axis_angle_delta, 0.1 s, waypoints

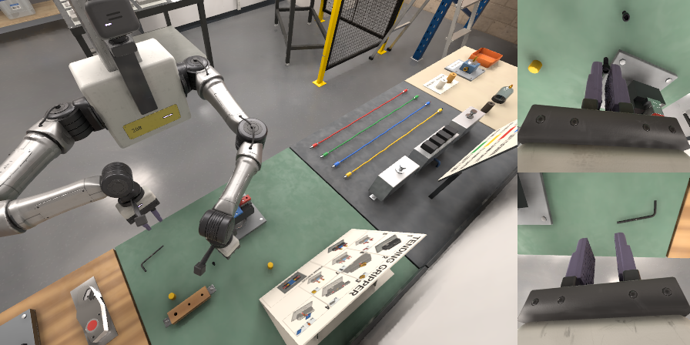R 441 -168 180, 32 5 -94, 16 -99 0, 28. L 621 -26 102, 0 0 -100, -97 -23 0, 9. Base. Camera 893 -89 868, -47 34 -81, 59 81 0

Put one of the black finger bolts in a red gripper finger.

right position: -0.1 0.0 0.0; rotation: 0.17 0.10 0.98 0.8
left position: -2.3 3.3 6.2; rotation: 0.01 0.01 1.00 19.0; gripper: 0.0
base: 0.0 0.0 0.0
